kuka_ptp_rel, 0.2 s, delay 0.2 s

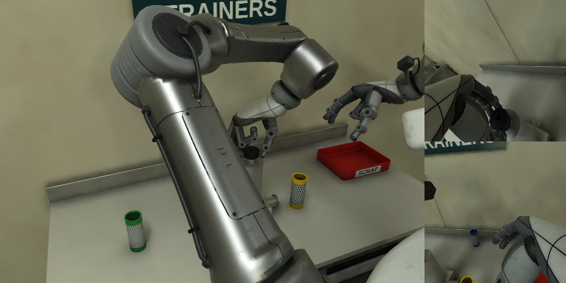R joints 57 95 -15 129 -85 71 -91, 456 -217 225, 17 58 -80, 96 -29 0, 83, tips 10 1 134, 25 100 136, 6 100 135, -11 43 71. L joints 131 37 -95 94 -78 100 -58, 514 0 189, 0 0 -100, -68 -73 0, 32, tips 15 -28 133, 27 -77 136, 8 -74 136, -11 -47 60. Torso joints 503. Base. Camera -29 402 574, 77 -42 -47, -49 -87 -2

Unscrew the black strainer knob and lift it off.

R: PTP_REL {A1 -0.07, A2 -0.11, A3 -0.11, A4 -0.18, A5 -0.08, A6 -0.03, A7 -0.16}
R: GRIP(82.9)
L: PTP_REL {A1 0.63, A2 -1.34, A3 0.70, A4 0.47, A5 1.12, A6 0.43, A7 1.90}
L: GRIP(36.6)
L: SET_thumb({thumb_x -1.0, thumb_y 2.4, thumb_z -0.1})
L: SET_index({index_x 0.5, index_y -2.5, index_z 0.2})
L: SET_middle({middle_x 0.0, middle_y -2.1, middle_z 0.0})
